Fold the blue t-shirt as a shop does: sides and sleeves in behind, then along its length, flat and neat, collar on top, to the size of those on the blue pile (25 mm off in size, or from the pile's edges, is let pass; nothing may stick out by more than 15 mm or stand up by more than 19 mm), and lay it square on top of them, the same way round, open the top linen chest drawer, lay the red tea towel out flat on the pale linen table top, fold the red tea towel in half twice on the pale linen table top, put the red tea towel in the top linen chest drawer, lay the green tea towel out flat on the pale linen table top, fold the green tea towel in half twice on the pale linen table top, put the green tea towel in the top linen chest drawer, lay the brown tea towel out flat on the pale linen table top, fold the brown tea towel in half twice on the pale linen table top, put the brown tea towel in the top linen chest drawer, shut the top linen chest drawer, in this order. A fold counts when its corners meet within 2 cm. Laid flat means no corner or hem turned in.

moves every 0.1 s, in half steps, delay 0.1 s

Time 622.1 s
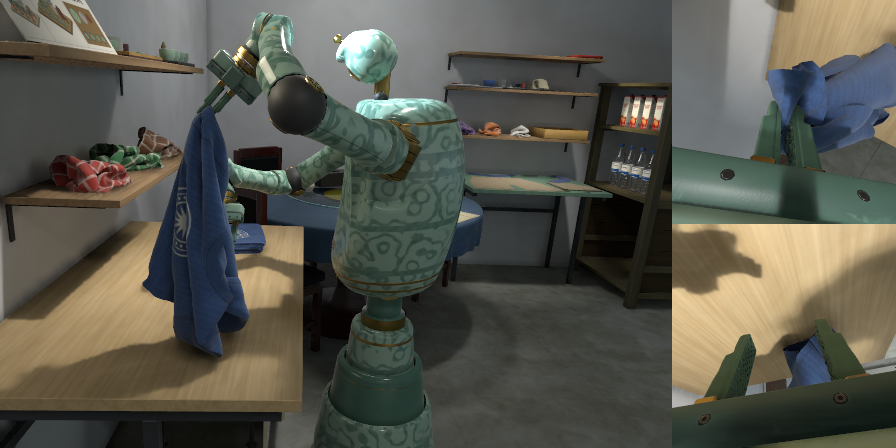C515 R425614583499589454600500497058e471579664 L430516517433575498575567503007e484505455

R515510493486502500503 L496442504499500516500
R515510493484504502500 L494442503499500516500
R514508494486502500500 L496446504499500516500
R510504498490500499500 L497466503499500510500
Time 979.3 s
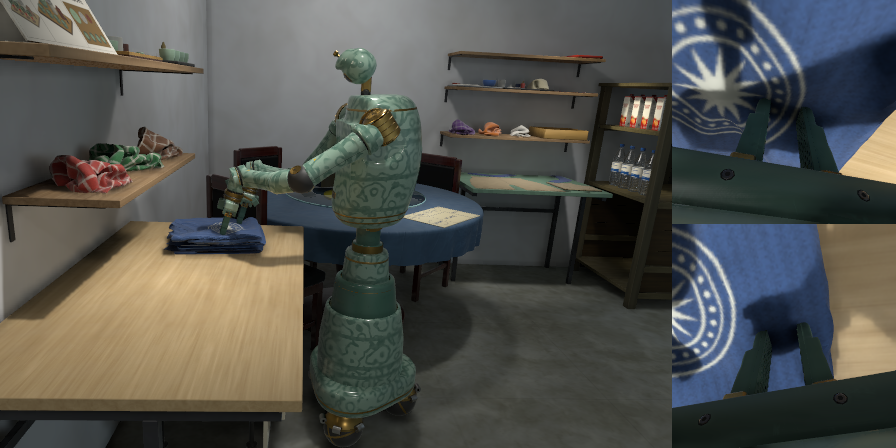C515 R410637743472596495481500598026e471594801 L402636700473596495519500402026e475574661

R501506501 L501504501
R501494501 L501492501
R500480500 L499478499
R489474497500500503500 L490472496500500503500
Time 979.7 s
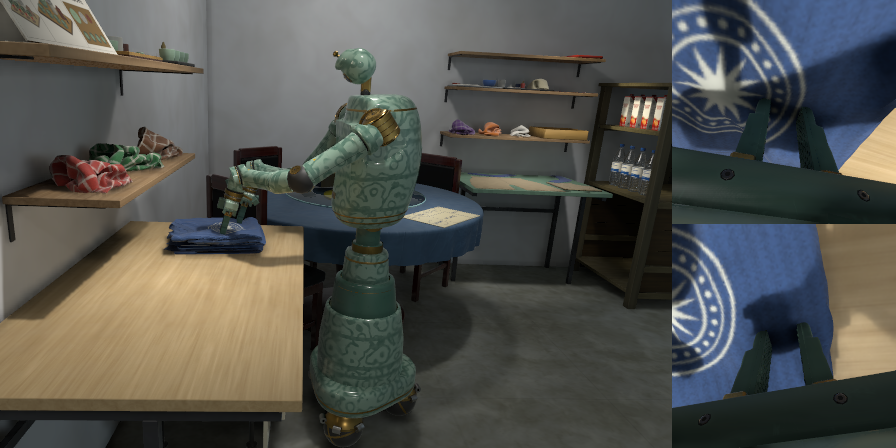C515 R410635743473596495481500598026e470594801 L402634700473596495519500402026e474574661

R474474495499500507500 L479474491499500507500
R462482494497500511500 L469486487497500511500
R456490491497500511500 L463494484497500511500
R470496494499500507500 L474496489499500507500
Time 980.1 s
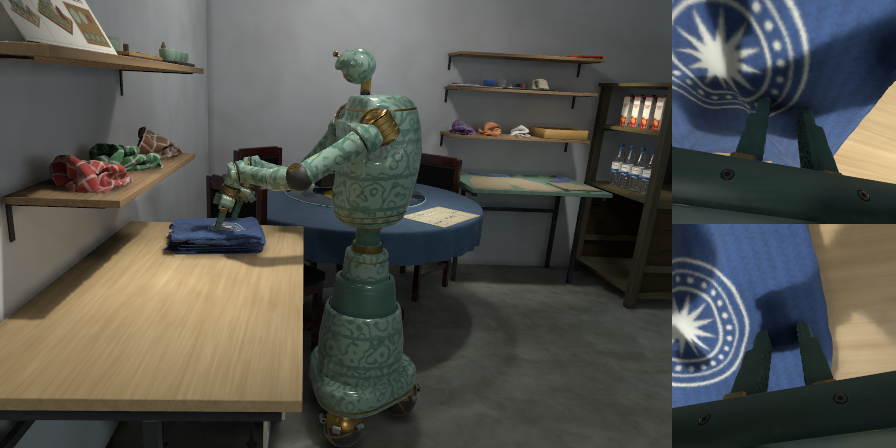C515 R402632742467594494481500598026e467592800 L396631698467594493519500402026e473572661

R491498497499500504500
hold
R501498501
hold
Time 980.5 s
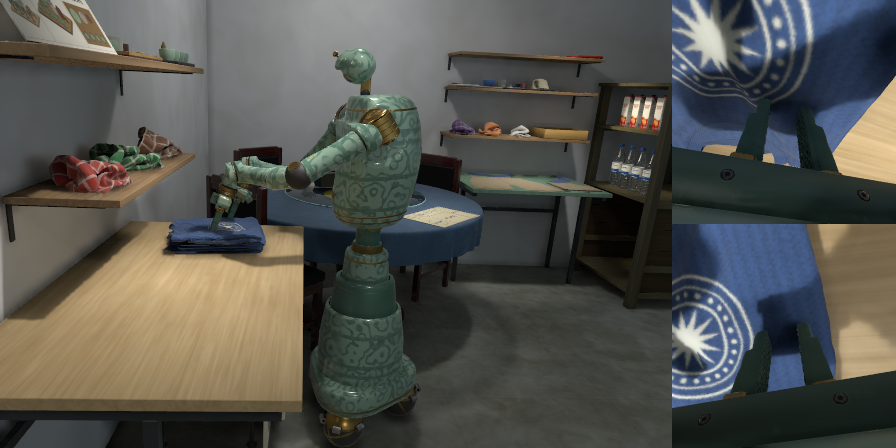C515 R401631742465593493481500598026e467591800 L395630697466594493519500402026e473571661

R500500500
R496504499 L497504497500500503500
R489508497500500503500 L490508496499500504500
R486514498500500506500 L489516495499500504500
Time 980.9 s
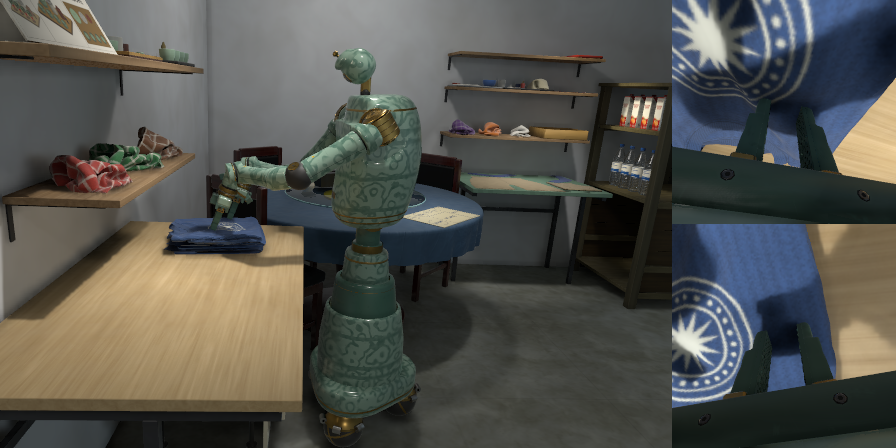C515 R400632741464593493481500598026e466591799 L394631697464593493519500402026e473571661

R491522497 L493520499
R499522499 L499524499
R501518499 L500518500
R501512501 L503512500
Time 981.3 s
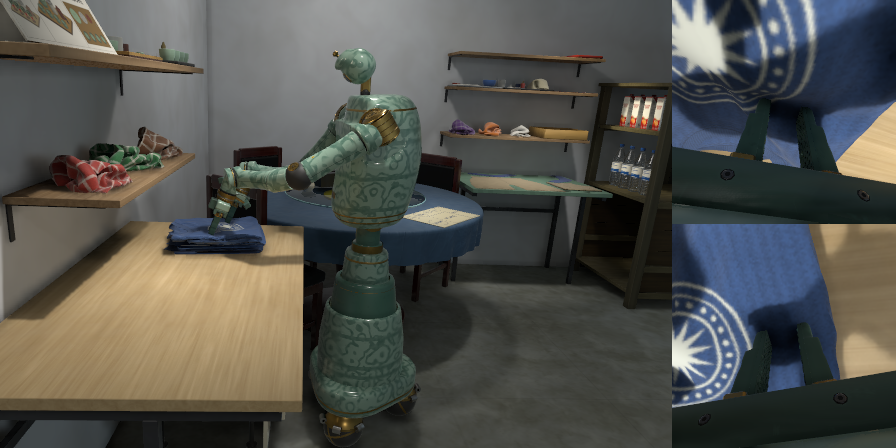C515 R399636741463593493481499598026e466591799 L393636697463593493519500402026e473572663

hold
hold
L500504500
R501500501 L500498500
R501490501 L500488500
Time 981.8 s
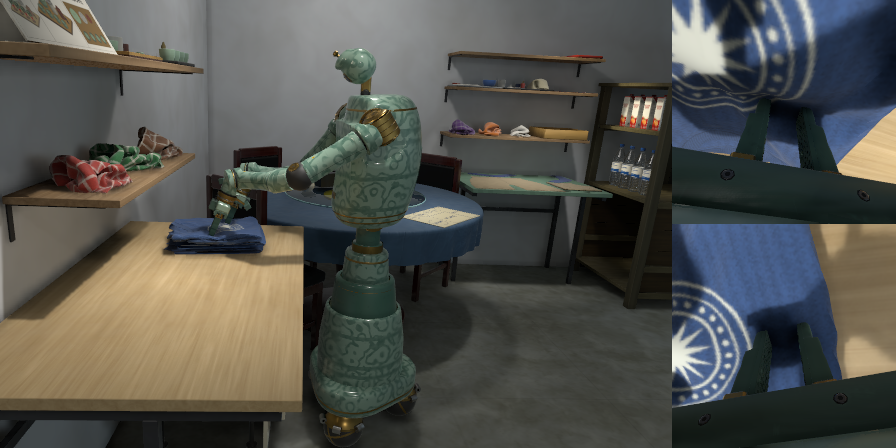C515 R399636741463592493481500598026e467591799 L393636697463593493519500402026e473572663

R496478499 L497478497
R484470496499500501500 L490470493500500503500
R469474492499500507500e488490489 L478474485499500507500
R453486491497500511500e484488485 L468486478497500511500
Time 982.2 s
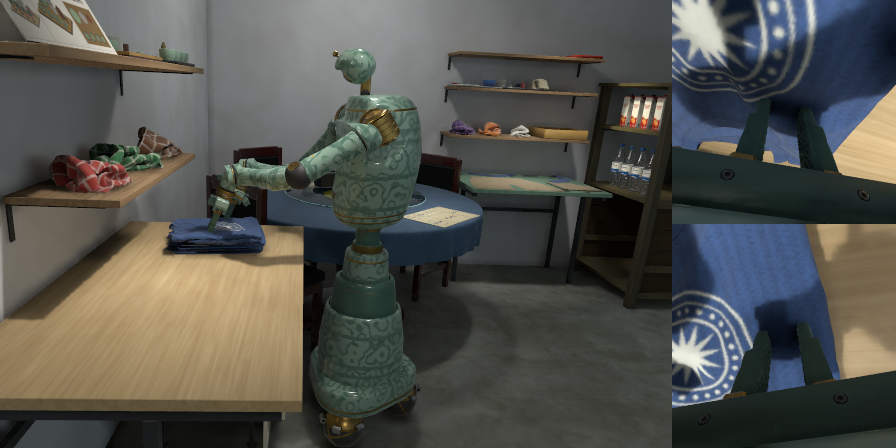C515 R395632740461592493481500598026e465590798 L390631695461592492519500402026e472571662

R449496490497500511500 L467498477497500511500
R450502491497500511500 L468504478497500511500
R467510494497500509500 L478512485499500510500
R487518496 L491520495
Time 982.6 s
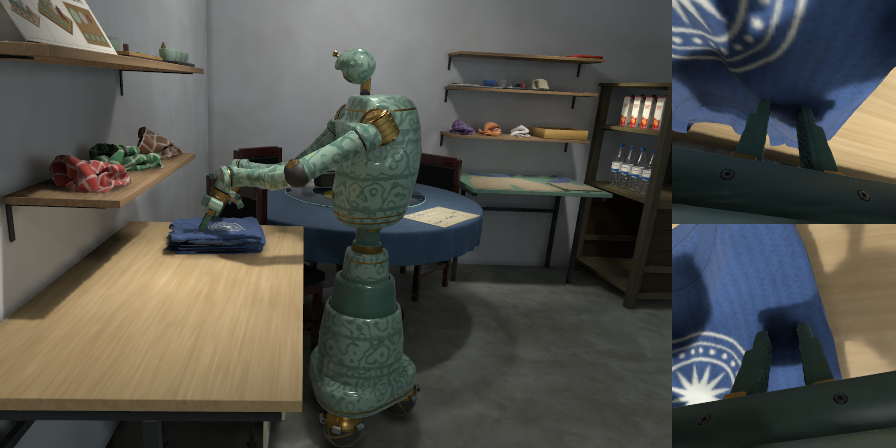C515 R385633739455589491481500598026e461587795 L384632691454588491519500402026e472570662

R499522499 L500524500
R501522501 L501520501500500500500
R501516501 L500514500
L500508500
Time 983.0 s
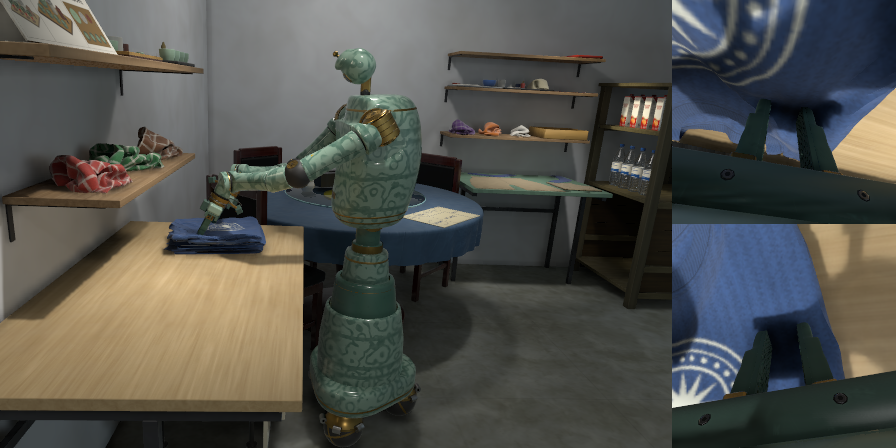C515 R385636739454588491481500598026e462587795 L384636691454588491519500402026e472570664

hold
hold
R500502500 L500502500
R500496500 L501496499
R501480501 L503482500
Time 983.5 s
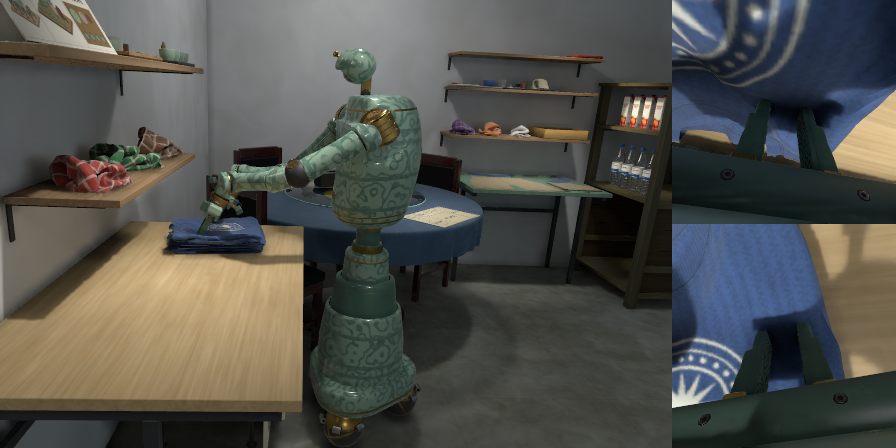C515 R385636738454588491481500598026e462587795 L384635691454588491519500402026e472570664

R501460501 L503462500
R507446501501500501505 L510446501500500500505
R513440501500500503500 L518440501
R521440504500500503505 L533440503500500503510
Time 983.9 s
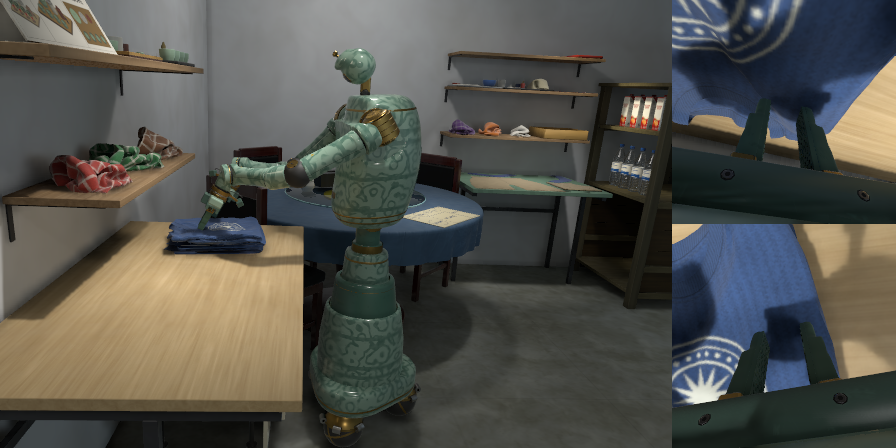C515 R386626739453588491481500598031e461587796 L386626691454588491519500402031e472569658

R528440508 L547440503
R537440510499500501504 L562440504499500501504
R547440512e516514509 L575442505499500501500
R554442513500500500504 L586444508499500501504
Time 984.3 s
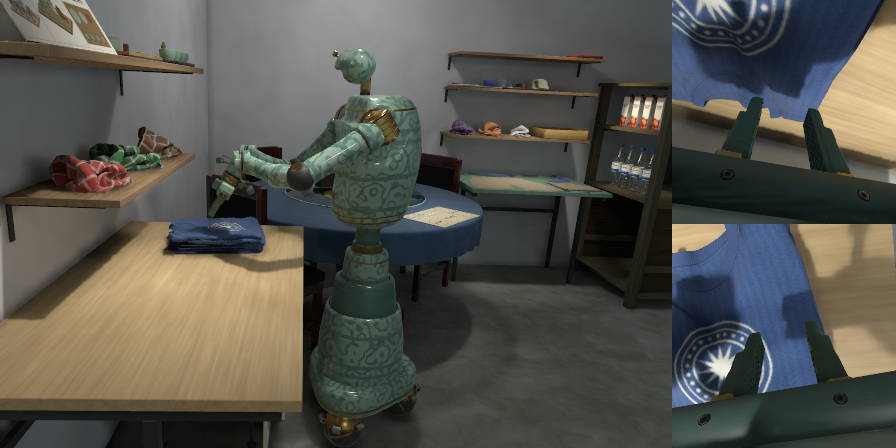C515 R394613741452587490481501598040e463589800 L398613692451587491519500402040e477571648

R555444511501500501500 L591446509
R544456512 L574458507500498500500
R521480507 L537482502
hold
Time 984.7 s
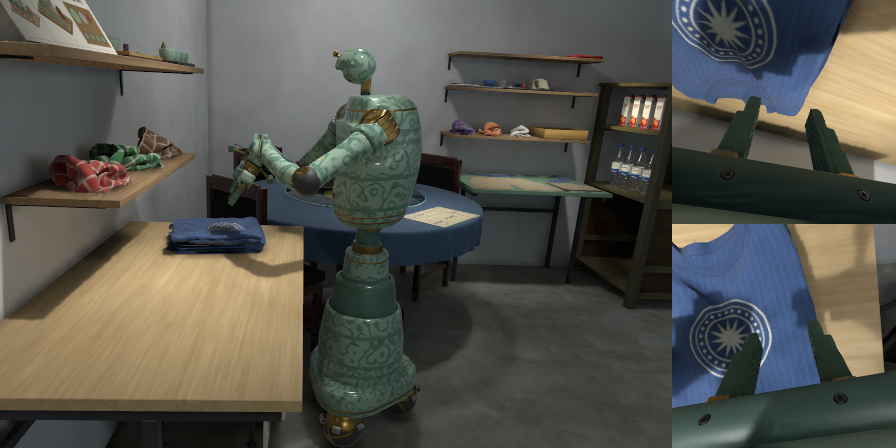C515 R402604743450586490481500598044e466591801 L412604693450586491519500402044e481572641

R499502499
hold
hold
hold
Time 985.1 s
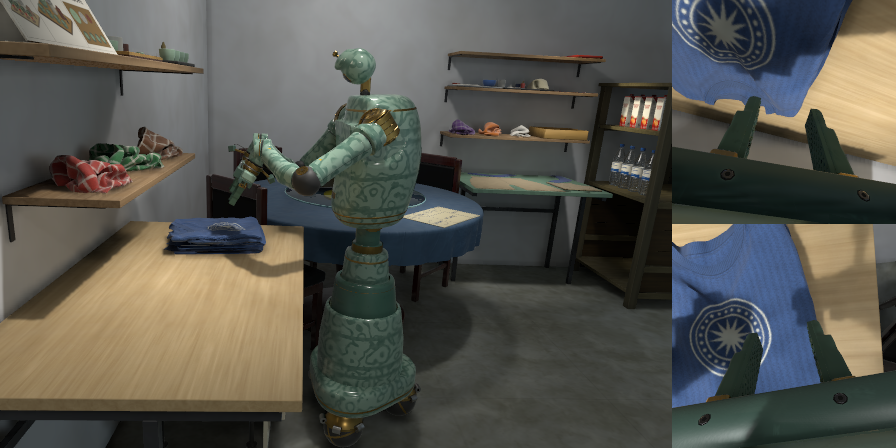C515 R402605742451587491481500598044e466591800 L412605693451586490519500402044e480572641

L501500501
hold
L504498501
L503498500
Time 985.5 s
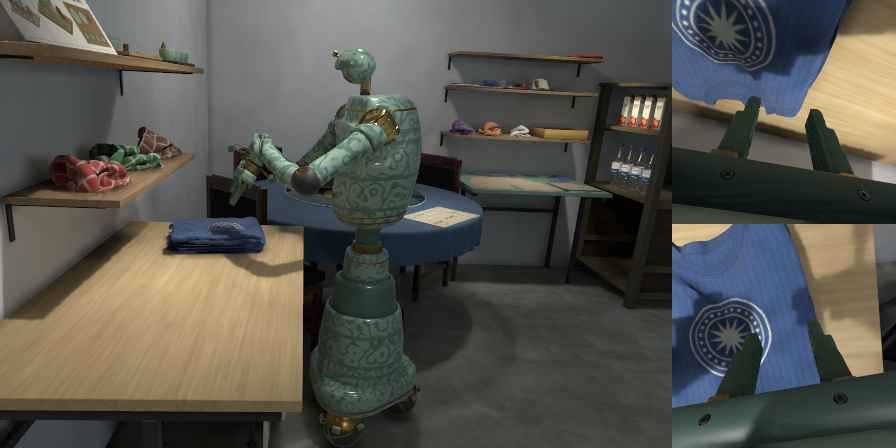C515 R402605742451587491481500598044e466591800 L412605693451587490519500402044e480572642

hold
hold
B500503500
B500509498
B499516497
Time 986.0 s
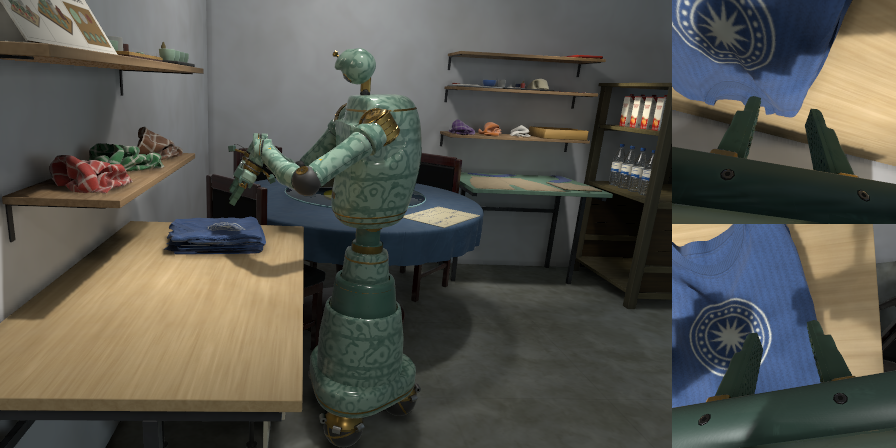C515 R402605742451587490481500598044e466591799 L412605693451587490519500402044e480572640

B498522495
B498529494
B498534493
B498540492
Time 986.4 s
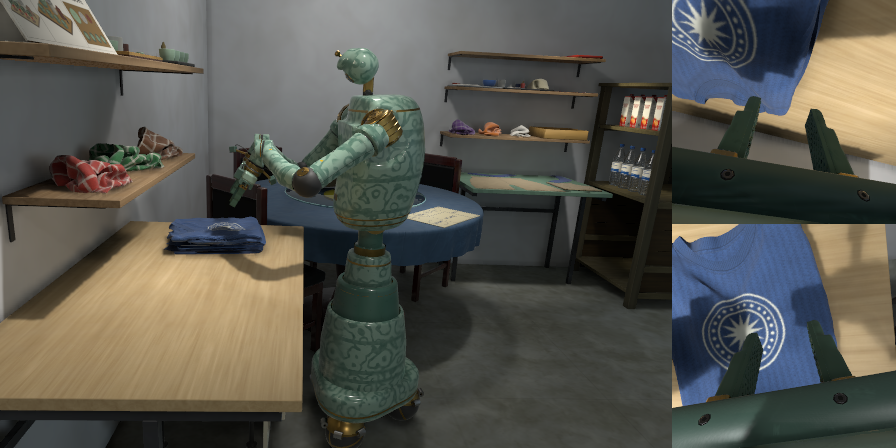C515 R405605734451587491482500598044e470591789 L414605685451587491518500402044e482572630

B498546491
B497549490
B497553489
B497557488
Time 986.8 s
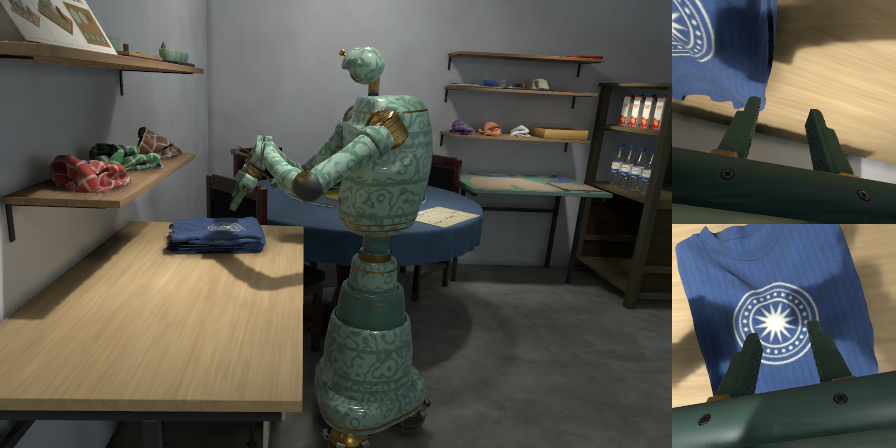C515 R410605718451587493485500599044e477591771 L417605669451587492515500401044e484572611

B497558488
B497560488
B497560488
B497561487
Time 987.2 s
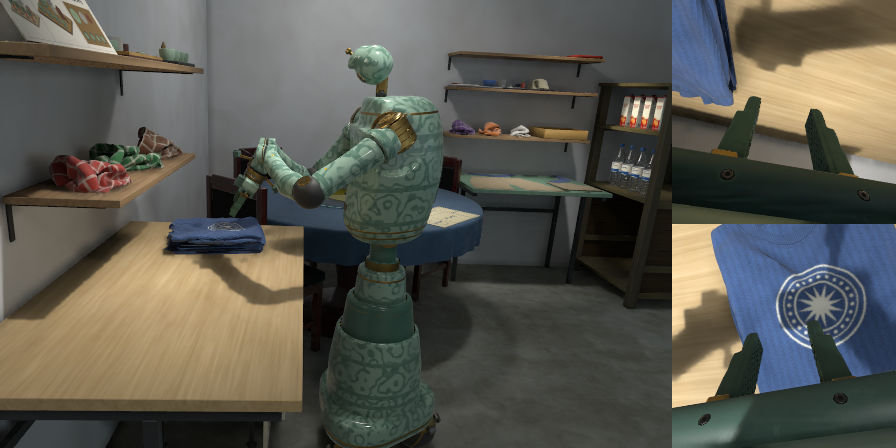C515 R415605699450587494489500599044e484591748 L421605649450587494512500401044e485572589

B497560488
B497558488
B497555489
B497552490
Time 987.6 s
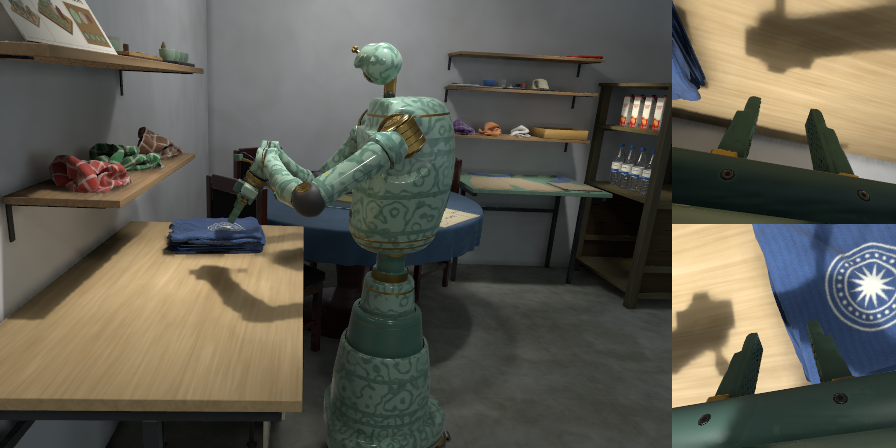C515 R420605679450587496492500600044e490591726 L424605629450587496508500400044e486572567

B497548490
B498543491
B498539492
B498533493
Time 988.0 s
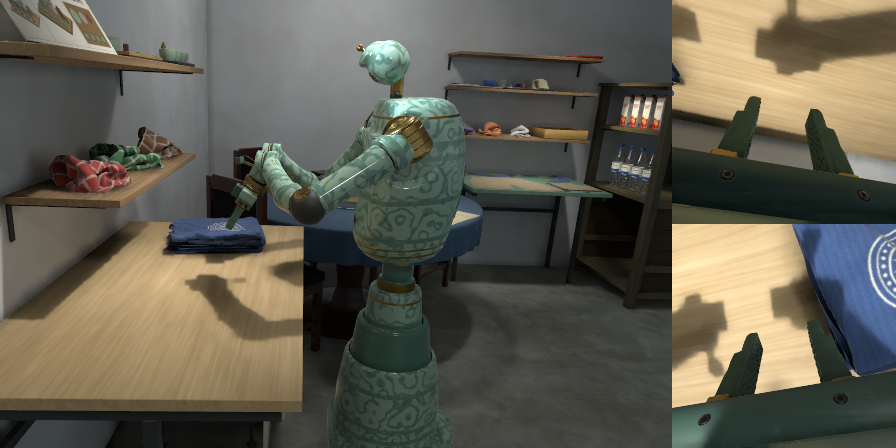C515 R423605663450587498495500600044e494591709 L425605613450587498505500400044e486572550

B499527494
B499521496
B499514497
B499507499
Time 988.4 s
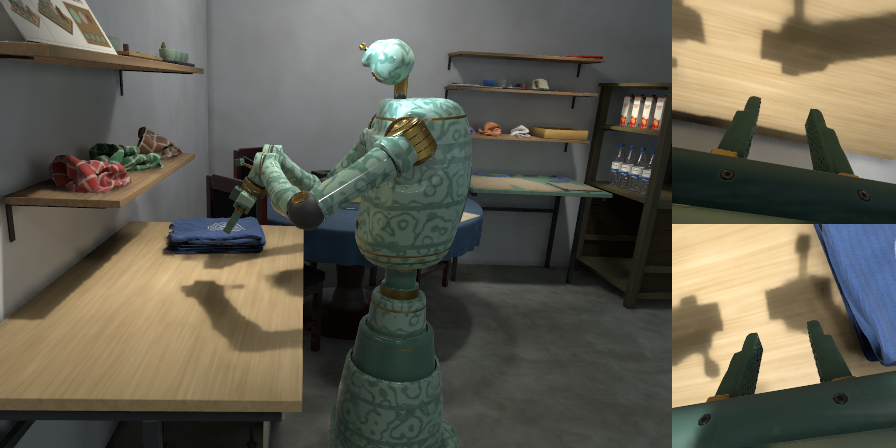C515 R424605654450587499497500600044e496591701 L426605604450587498504500400044e485572542

hold
hold
hold
hold
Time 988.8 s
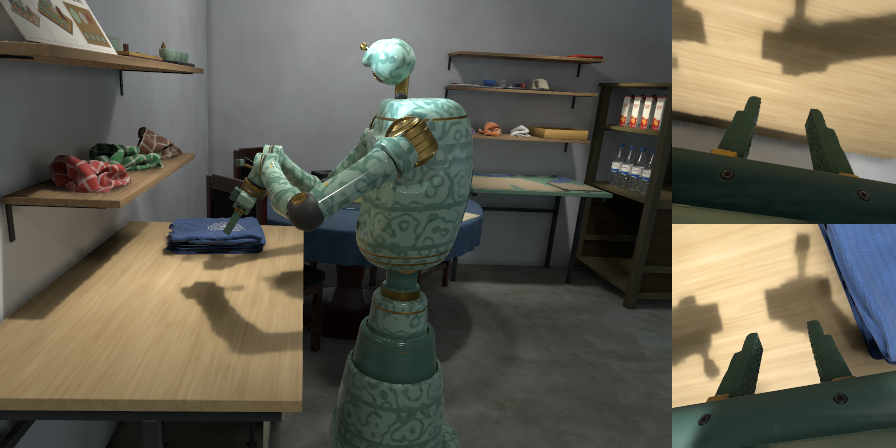C515 R424605653450587498497500600044e496591700 L426605603450587498504500400044e485572541

hold
hold
R524504536494512500500
R546510574487522499503
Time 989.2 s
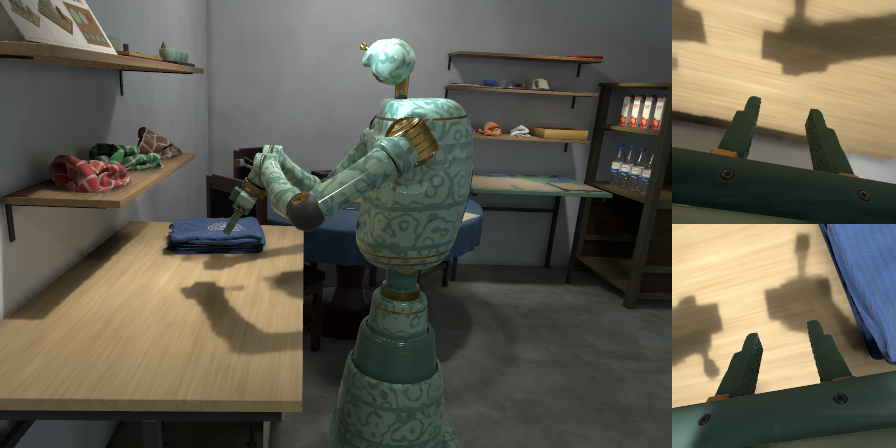C515 R425605654450587498497500600044e498592702 L426605603450587498504500400044e485572541

R558516590483528500500
R558516590483530500500e577522564
R559518586483530498500e581516560
R559520583483530498500e585508559
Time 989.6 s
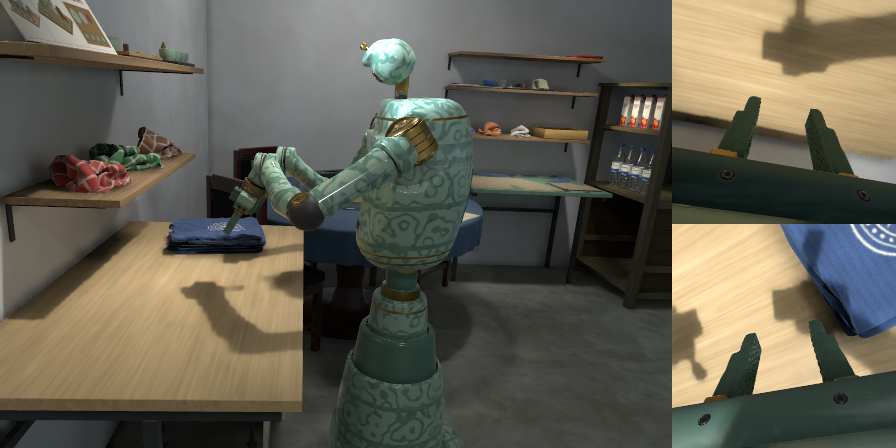C515 R436608672449586498518512598047e514596716 L426605603450587498503500400044e485572541

R560522585482532499500e591502558
R562522580482532499503e592498554
R560522573483532498500e592494546
R557522568484532499500e593490536
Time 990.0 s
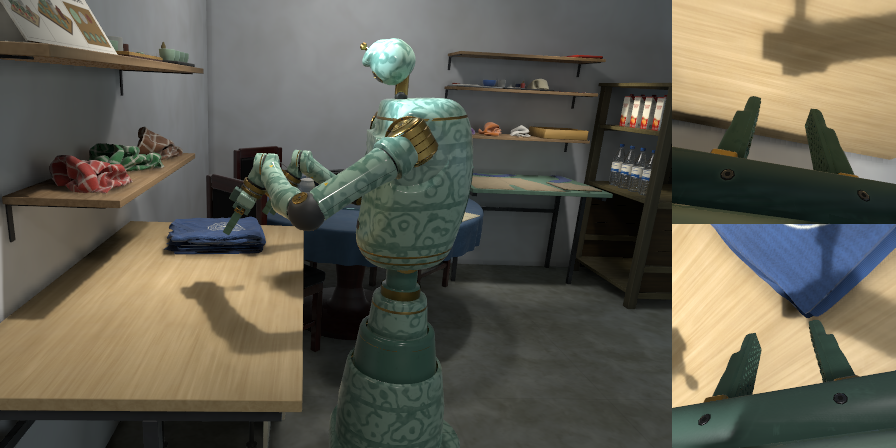C515 R449613690450586498540525588050e533596728 L426605603450587498503500400044e486572541

R557524565483530500500e597488529
R558526561483528503500
R557526557482528505500
R554526554482526508500
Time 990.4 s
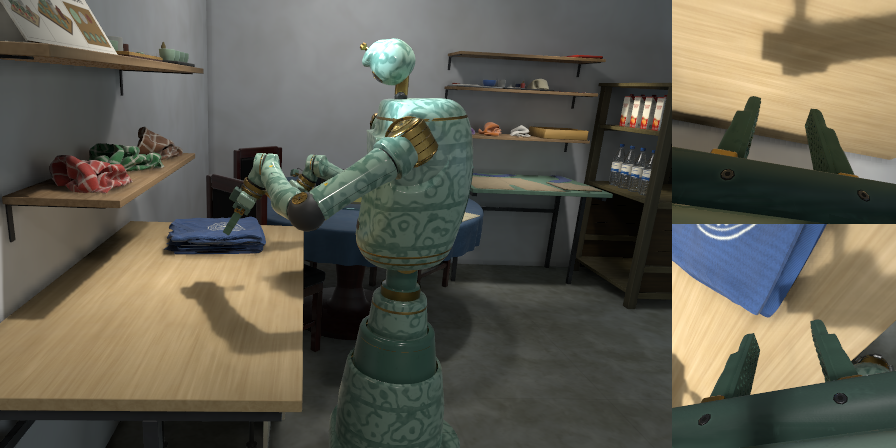C515 R461618703448586498557536574050e555592733 L426605603450587498503500400044e485572541

R554528554483526509500e606482482
R552528552485526507500e601484469
R552530550485524507500e591482462
R554532545483526509500e587480458
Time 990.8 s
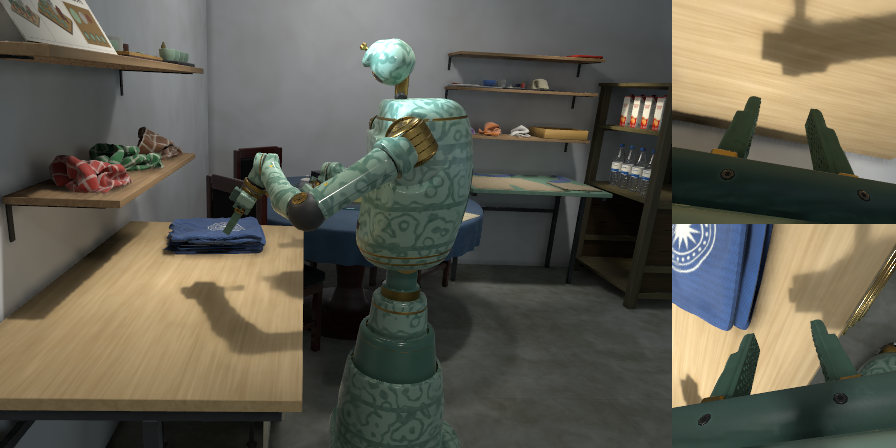C515 R472624714443582497567549556050e577588728 L426604603450587498504500400044e486571541

R555534538483526509500e578482453
R552534530483526509500e567484447
R550538523483524509500e559486443
R551542516483522509500
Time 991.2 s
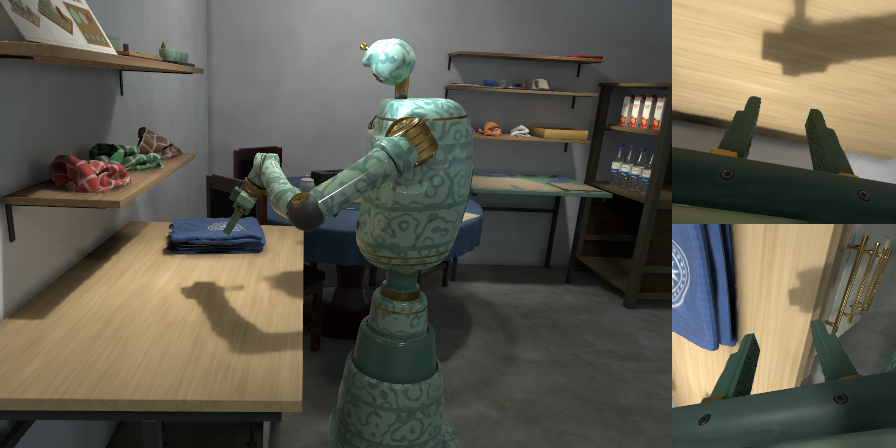C515 R484631722437578498572559535050e592584717 L426605603450587498504500400044e486571541

R552546506483520512500
R552550500486516515500
R552556497486514515500
R547556497486514515500
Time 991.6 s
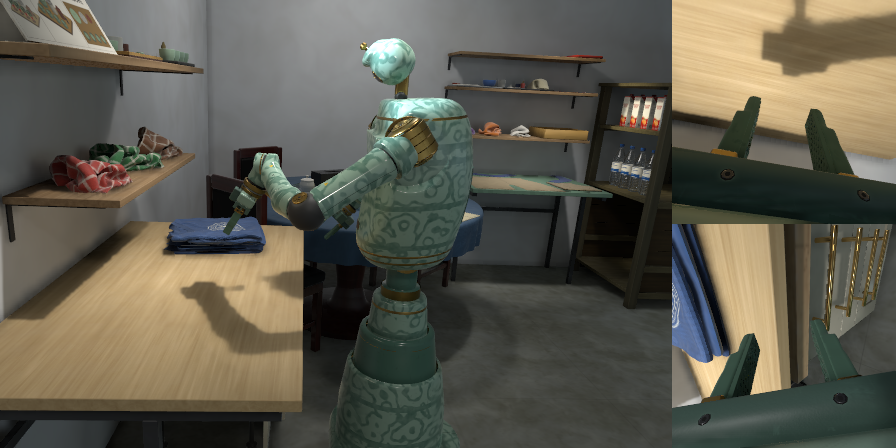C515 R495642723430572498570569518050e601579710 L426605603450587498504500400044e486572541

R540558496486514515500
R532560495486512515500
R523562497490508513500
R515564495495506511500
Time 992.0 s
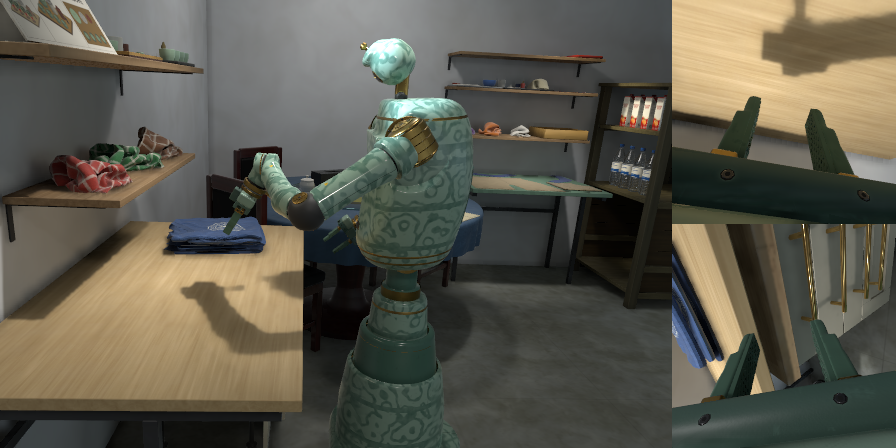C515 R503654722423564498564577505050e600574718 L426605603450587498504500400044e486572541

R511566494496504510500e441506577
R507560496496502510500e441514560
R503536500e463512528
hold
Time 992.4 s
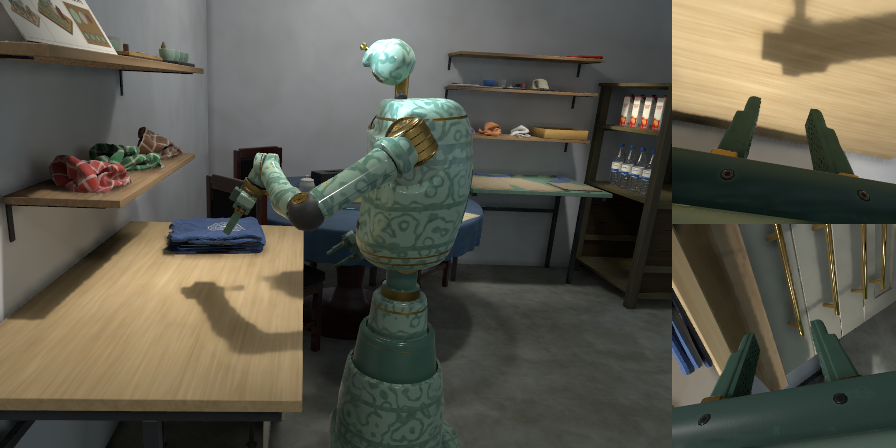C515 R505668721418558498558582502050e590576730 L426605603450587498504500400044e485572541

R501500499500500500500
hold
hold
hold
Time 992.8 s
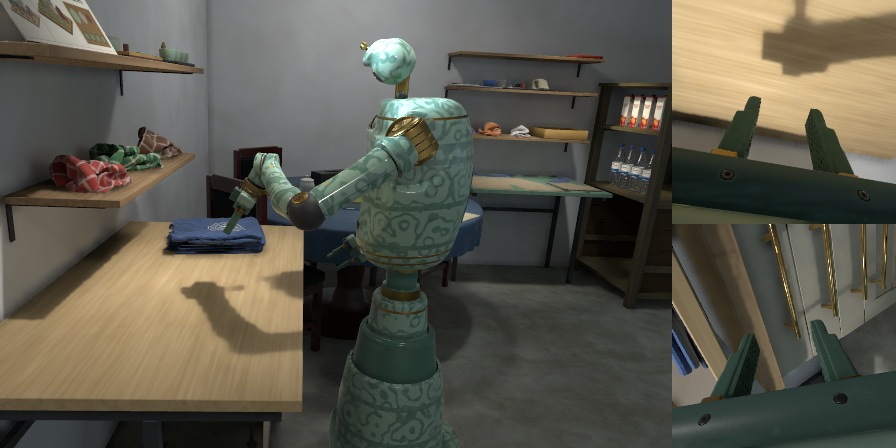C515 R505668721418558498558582502050e590576730 L426605603450587498504500400044e486571541

hold
R487522499
R476544499
R470556499
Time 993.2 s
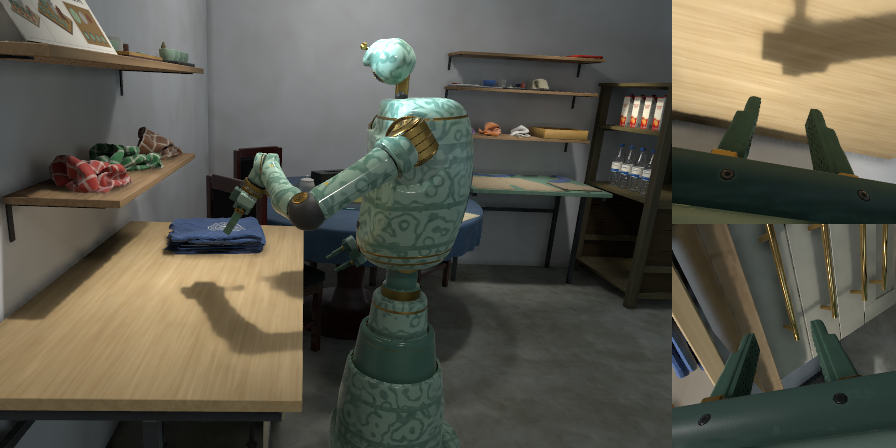C515 R502673721418557498557582502050e586580730 L426605603450587498504500400044e486571541

R472556498
R472554498
R472554498
R473554499
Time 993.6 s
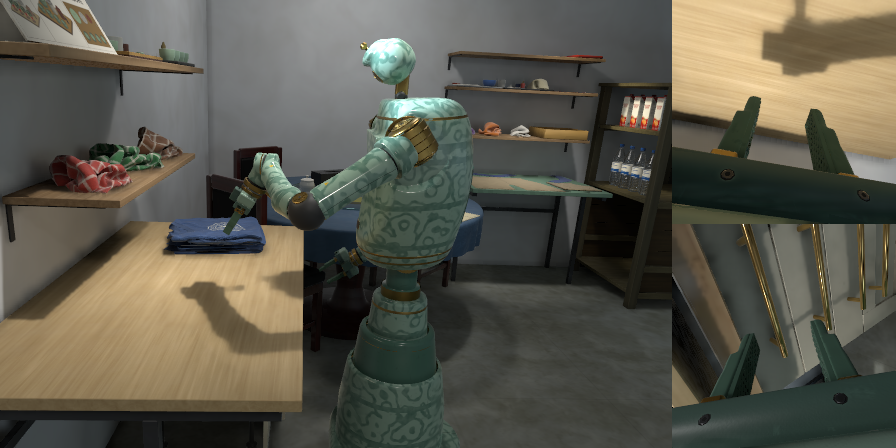C515 R496684720418557498557582502050e575589728 L426605603450587498504500400044e486571541

R473552499
R483532500
hold
hold
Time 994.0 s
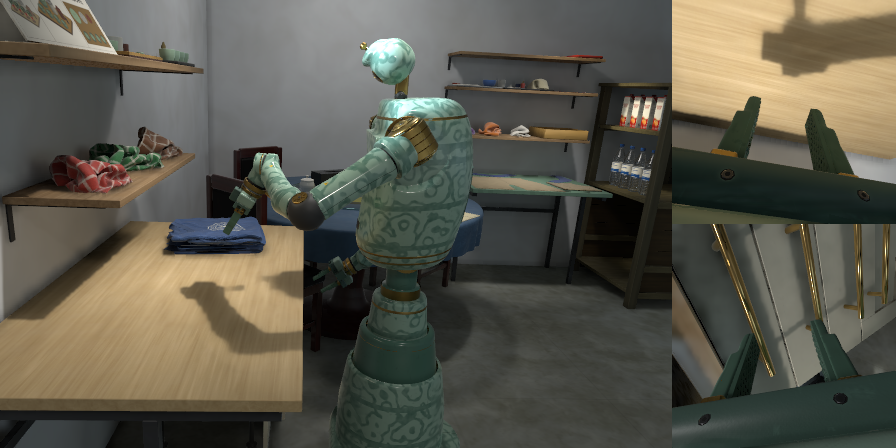C515 R492691721418557498557582502050e567594725 L426605603450587498504500400044e486571541

hold
R486492503500500500496
R470484508500500500492
R465484511
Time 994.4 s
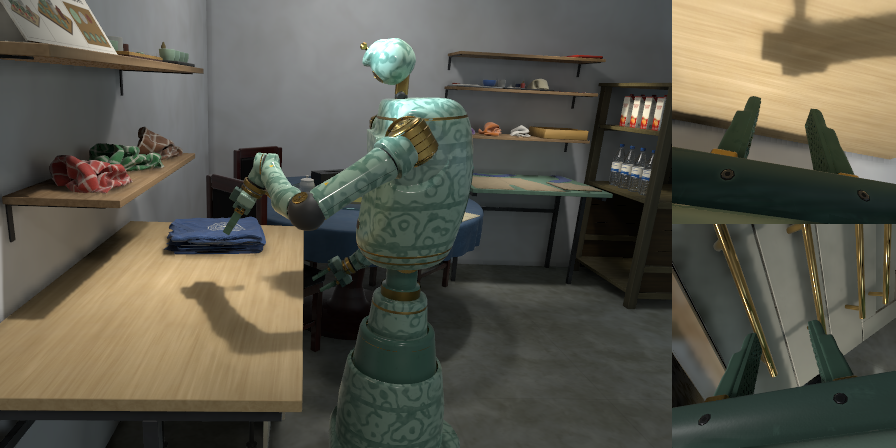C515 R489690721418557498557582502042e567594726 L426605603450587498504500400044e486571541

R468488508500500500496
R466492507
R468494505
R469500504
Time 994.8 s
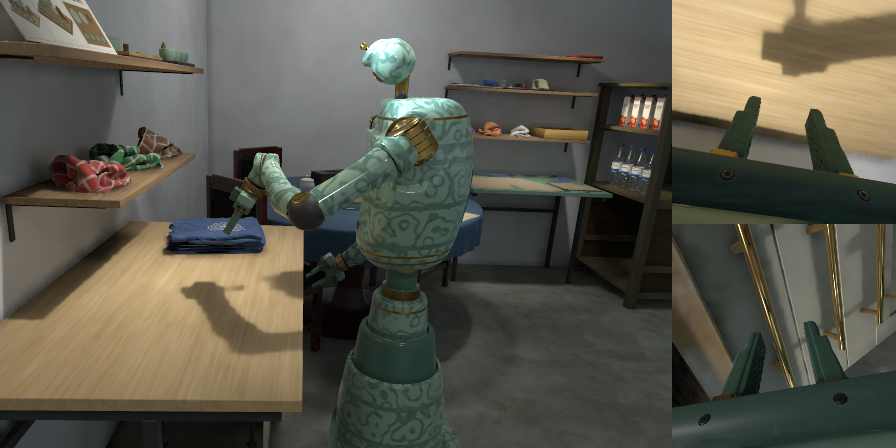C515 R482688723418557498557582502038e564594726 L426605603450587498504500400044e486571541

R470506502
R469510501
R472516501500500500497
R473524499500500500497
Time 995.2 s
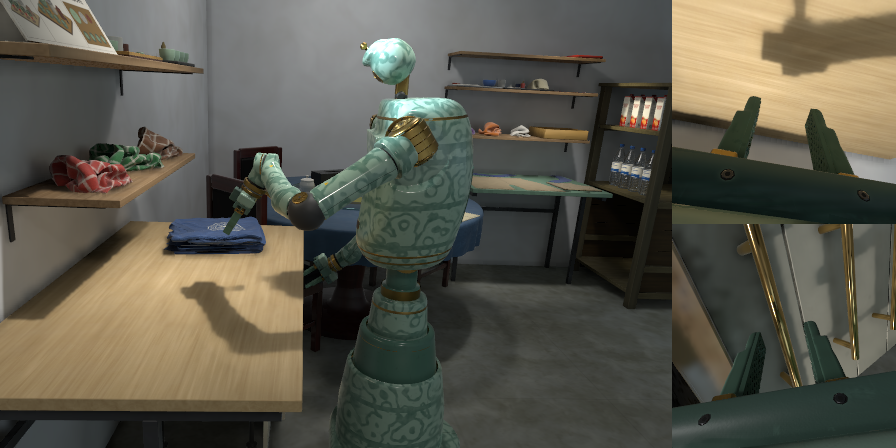C515 R476690723418557498557582502035e557597725 L426605603450587498504500400044e486571541

R473526499
R482518499
hold
hold
